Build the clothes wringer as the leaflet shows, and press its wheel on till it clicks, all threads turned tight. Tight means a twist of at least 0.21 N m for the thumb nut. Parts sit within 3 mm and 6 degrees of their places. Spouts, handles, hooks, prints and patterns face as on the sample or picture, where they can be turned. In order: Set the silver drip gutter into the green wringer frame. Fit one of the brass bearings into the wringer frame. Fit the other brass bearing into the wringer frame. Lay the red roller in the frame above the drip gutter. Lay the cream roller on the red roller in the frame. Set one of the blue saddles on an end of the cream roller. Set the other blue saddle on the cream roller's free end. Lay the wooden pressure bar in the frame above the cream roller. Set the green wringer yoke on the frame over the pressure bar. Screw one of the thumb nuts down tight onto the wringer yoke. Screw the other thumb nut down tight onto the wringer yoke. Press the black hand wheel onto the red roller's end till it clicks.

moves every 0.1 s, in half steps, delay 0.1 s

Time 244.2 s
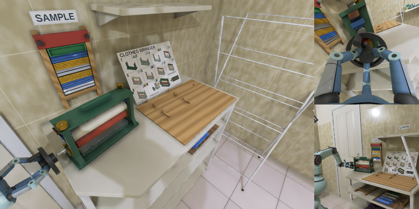C537 R412613318561499579549578462029t500478646i519511646m481511646e431550254

R508500509
R508500509
R507500512
R510500515
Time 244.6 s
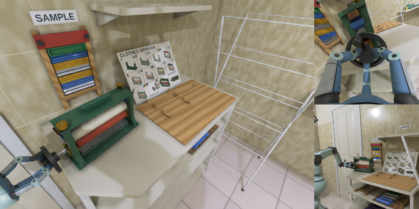C537 R413613319561499579549578462029t500478646i519511646m481511646e432549255

R510500512
R508500507
R508500507
R506500508
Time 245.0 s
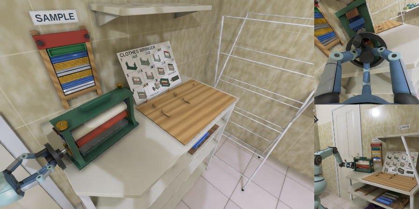C537 R415613322561499579549578462029t500478646i519511646m481511646e432549257

R505500506
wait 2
R503500503
R502500499
R500500497
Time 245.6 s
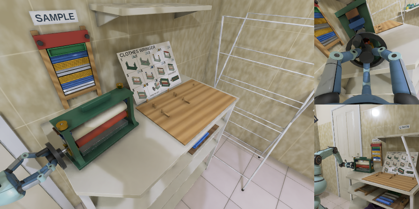C537 R415613323561499579549578462029t500477646i519511646m481511646e433549257

R497500497
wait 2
Rt500514494i481488490m518489490
Rt500501500i499500500m501500500
Rt500498500i502501500m498501500
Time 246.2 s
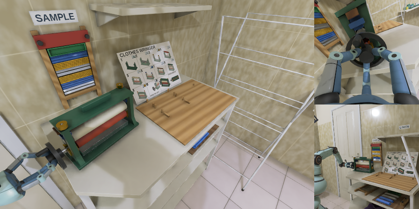C537 R415613322561500579549578462030t500476646i520511646m480511646e433549257

Rt500496500i503502500m497502500
Rt500490500i510505500m491505500
Rt500479500i519511499m482511500
Rt500484500i515509499m485509500
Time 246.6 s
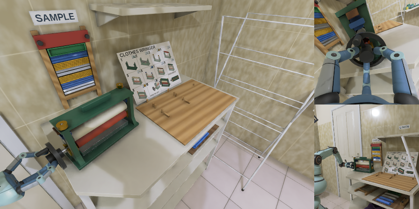C537 R415613322561499579549578462046t500468646i527515647m474515646e432549257

Ri509505500
Ri503502500
hold
hold
Rm498501501
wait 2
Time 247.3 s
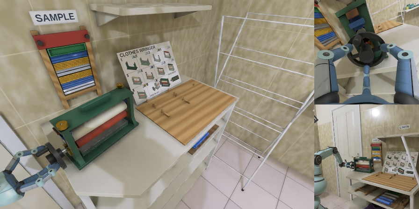C537 R415613322561499579549578462073t500455646i539523647m462522646e432549257

R495500494
R487500484
R479500471
R468498457m500500499
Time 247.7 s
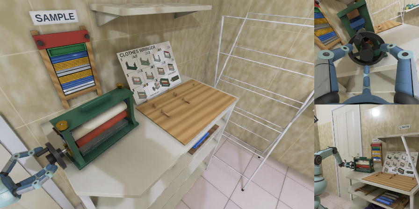C537 R413613320561499579549578462074t500455646i539523647m461523647e432549256

R460490450
R457476447
R465472454
R475476466
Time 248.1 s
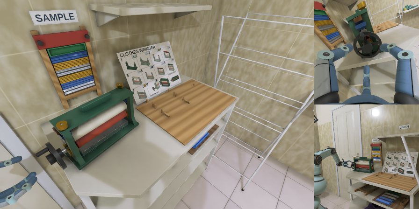C537 R404610309561500579549578462074t500455646i539523647m461523646e429551249

R485484481
hold
hold
R500500500
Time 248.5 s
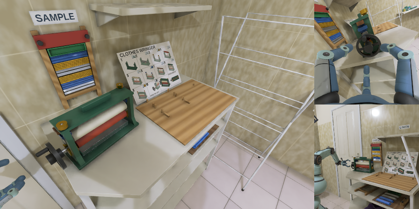C537 R402607306561499579549578462074t500455646i539523647m461523646e429551246

hold
hold
hold
hold
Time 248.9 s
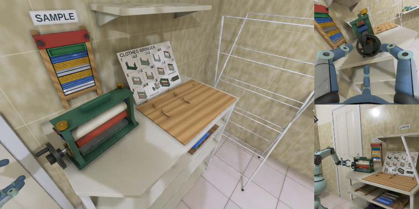C537 R402607306561499579549578462074t500455646i539523647m461523646e429551246

hold
hold
hold
hold
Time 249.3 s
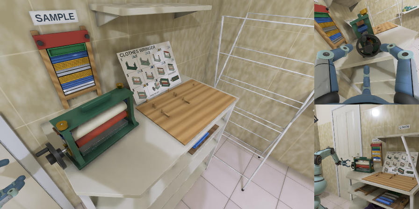C537 R402607306561499579549578462074t500455646i539523647m461523646e429551246

done
